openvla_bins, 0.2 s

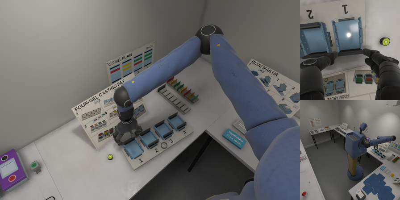R -123 220 1022, -4 66 75, -91 29 -29, 75, tips 0 -46 177, 15 45 178, -15 58 178. Base. Camera 1001, 5 -64 -77

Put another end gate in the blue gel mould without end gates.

128 130 131 128 128 128 100 128 128 128 128 128 128 128 128 128 128 128 128
